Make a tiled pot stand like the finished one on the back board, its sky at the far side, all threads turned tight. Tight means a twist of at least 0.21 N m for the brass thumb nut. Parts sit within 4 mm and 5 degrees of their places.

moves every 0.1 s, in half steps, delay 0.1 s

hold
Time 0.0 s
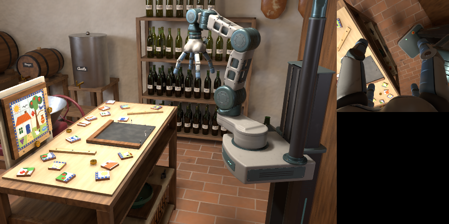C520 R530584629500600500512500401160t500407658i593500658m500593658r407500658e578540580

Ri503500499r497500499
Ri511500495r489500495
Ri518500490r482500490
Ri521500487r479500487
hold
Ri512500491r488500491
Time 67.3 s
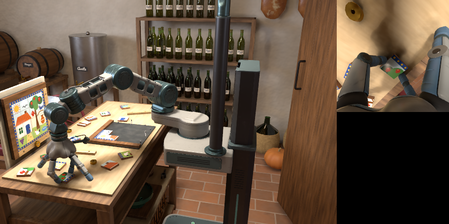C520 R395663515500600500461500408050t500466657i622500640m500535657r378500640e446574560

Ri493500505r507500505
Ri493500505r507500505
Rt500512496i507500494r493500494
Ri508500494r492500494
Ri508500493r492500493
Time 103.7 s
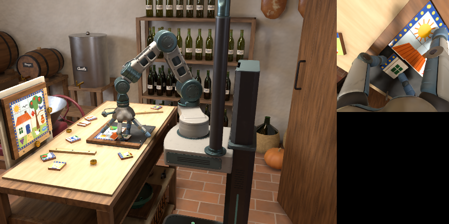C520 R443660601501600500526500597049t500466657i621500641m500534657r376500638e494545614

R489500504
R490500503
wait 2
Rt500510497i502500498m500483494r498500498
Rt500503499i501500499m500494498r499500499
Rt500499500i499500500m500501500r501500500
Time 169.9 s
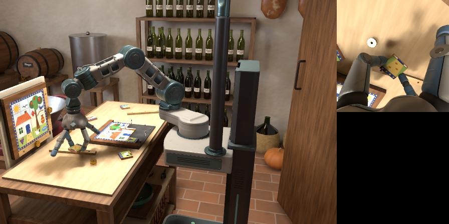C520 R401650557499600500418499557049t500467657i626500636m500535657r374500636e457559587

R601500591500558497500
R598500592500558497500
R598498592501558498500
R600498593501558498500
R598500592500558497500
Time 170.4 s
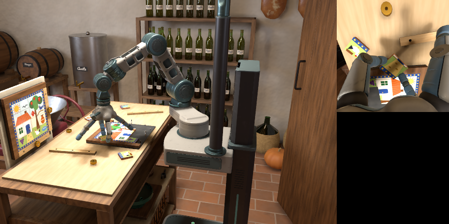C520 R424650579499600500454500589049t500467657i626500636m500535657r374500636e481548604

R598500592500558497500
R597500591500556497500
R590502583500552497500
R579506571501546498500
R559506554501534498500
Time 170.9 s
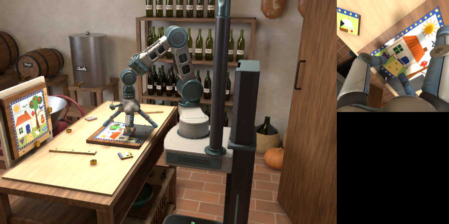C520 R452651604499600499510501600049t500467657i626500636m500535657r374500636e506541616

R539506538501524498500
R520504520
hold
hold
hold
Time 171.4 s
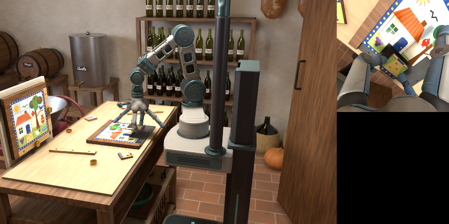C520 R460652611500600500524500597049t500467657i626500636m500535657r374500636e514540619

R500520500
R498538499
R498540499
R500528500
R502516501
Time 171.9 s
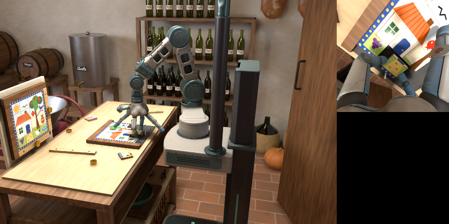C520 R459659611500600500524500597049t500467657i626500636m500535657r374500636e509541618

R499508502
R494502501
R489500501
R492500501500502500500
hold
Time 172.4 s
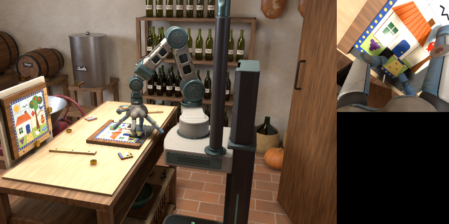C520 R458660611500600500524500597049t500467657i626500636m500535657r374500636e506542618

hold
Rt500510497m500484494
R499498502t500503499m500495498
Rt500499500m500501500
R500498500497500500500t500497500m500503500
R502494501489500504500t500495500m500505500
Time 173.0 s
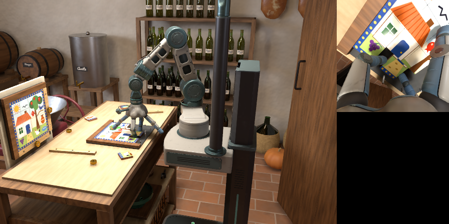C520 R458660611500600500525500597052t500466657i626500636m500536657r374500636e506542618

R505492504481500505500t500485500i499500501m500513500r501500501
R504490501475500506500t500488500m500510500r502500502
R499490494475500506500
R495494484482500504500i499500501
R492498474
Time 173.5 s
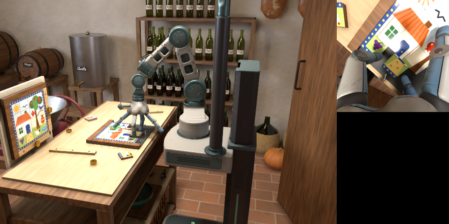C520 R458658611496599484524517596077t500452657i625500637m500548657r375500637e510541622

R491500470e496506492
R491500470
R494500475
R493500479
hold
